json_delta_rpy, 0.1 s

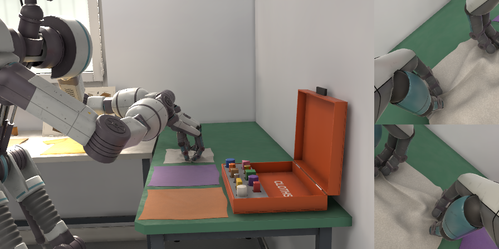R 442 478 21, -1 0 -100, 81 58 -1, 10, tips 21 49 154, 30 83 154, 6 74 154. L 378 633 21, 0 0 -100, -96 -26 0, 0, tips 22 -51 153, 30 -75 154, 6 -64 155. Camera 1138 -1027 461, -41 89 -18, 91 41 -4

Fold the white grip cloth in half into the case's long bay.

{"right": {"grip": 0.00, "thumb": {"thumb_x": 0.9, "thumb_y": 5.3, "thumb_z": -2.1}, "index": {"index_x": 0.0, "index_y": -2.6, "index_z": -1.0}, "middle": {"middle_x": 0.0, "middle_y": -1.0, "middle_z": -1.0}}}
